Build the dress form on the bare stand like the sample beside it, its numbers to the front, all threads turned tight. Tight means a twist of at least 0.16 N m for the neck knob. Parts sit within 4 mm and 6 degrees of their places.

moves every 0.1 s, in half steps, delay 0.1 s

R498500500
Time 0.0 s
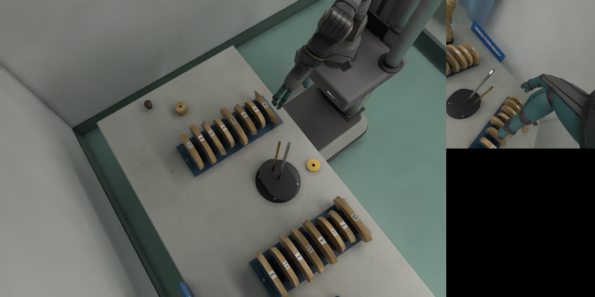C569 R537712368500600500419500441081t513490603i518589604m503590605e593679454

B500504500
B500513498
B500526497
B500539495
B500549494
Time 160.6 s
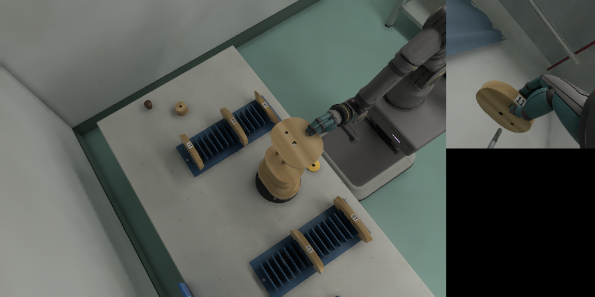C569 R547720344416505446496400497013t513527604i517553605m504553605e631685398

R490510513
hold
Rm500492496
hold
hold
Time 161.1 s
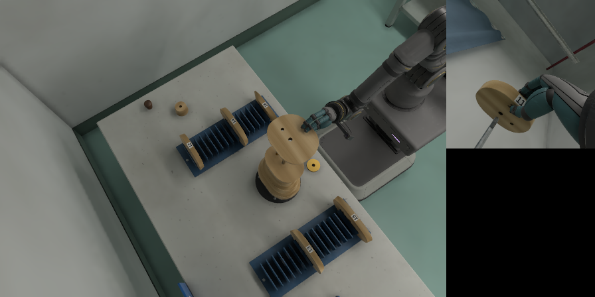C569 R546722347416504446497400498013t513527604i517553605m504553605e628686398

hold
hold
R498500500
hold
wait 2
R498508500502498502500
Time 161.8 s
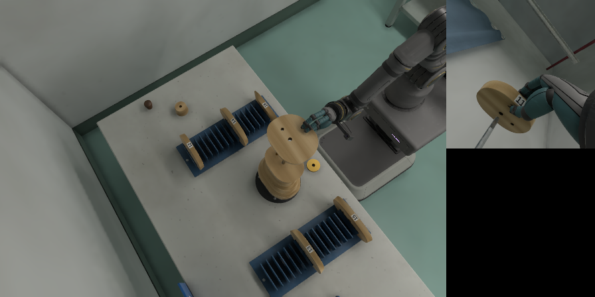C569 R546722347416504446497400498013t513527604i517553605m503552605e628686398

R496514497506496503500
R494516497508496499500
R496508499507498495500
R500504502
R503504505
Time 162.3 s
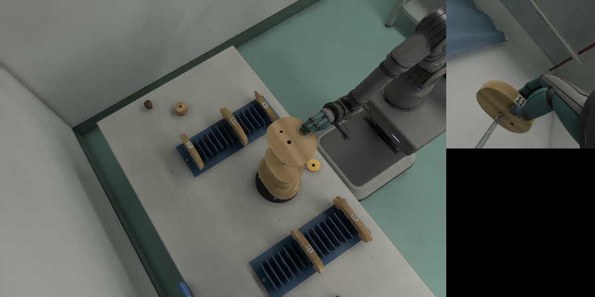C569 R545725346417507444496400494013t513527604i517553605m503552605e626686397

R503506505
R503508505497500504500
R502514502495500509500
R500520500492500513500
R500516500492500511500
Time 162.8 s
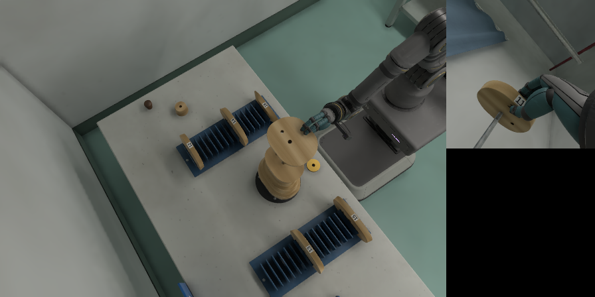C569 R546726347417505444498400494013t513527604i517553605m503552605e625687396

hold
Rt500516495m500494497
hold
hold
R498516502502500498500
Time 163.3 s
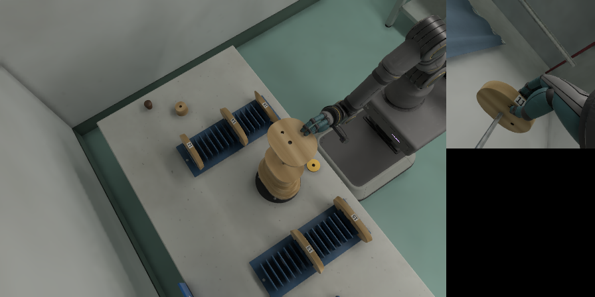C569 R546728347417499444502400498013t512527604i517552605m503552604e621689394

R498532502503498496500
R496552501
R498558500500500502500
R498552500
R498538500
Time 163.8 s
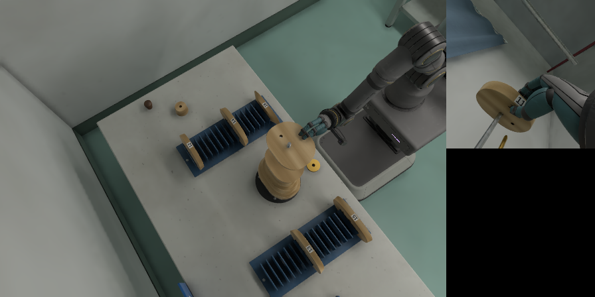C569 R546736347417501444501400497013t512527604i517552605m503553604e616693391

R500524502
R500518502
R500516500
R498516500
hold
